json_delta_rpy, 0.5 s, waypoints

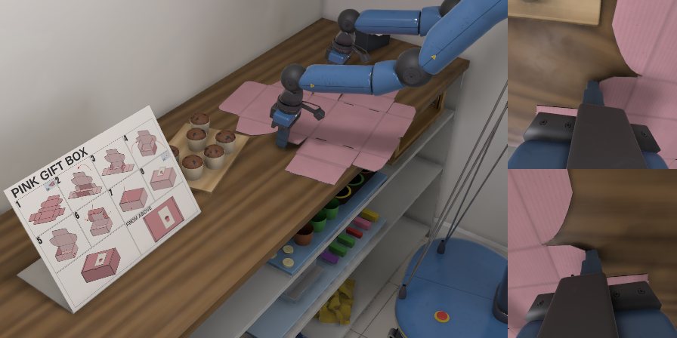R 603 -161 18, 16 2 -99, -5 -100 -3, 0. L 624 236 17, 15 -4 -99, -5 -100 3, 0. Base. Camera 38 1744 1105, 33 -74 -59, -91 -41 0

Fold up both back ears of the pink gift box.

{"right": {"position": {"x": 1.3, "y": 41.0, "z": 44.2}, "rotation": {"roll": 13.0, "pitch": -0.8, "yaw": -0.2}}, "left": {"position": {"x": -2.9, "y": -41.4, "z": 44.4}, "rotation": {"roll": -12.6, "pitch": 0.3, "yaw": -0.4}}, "base": {"forward": 0.2, "left": 0.2, "turn_left": 0.0}}
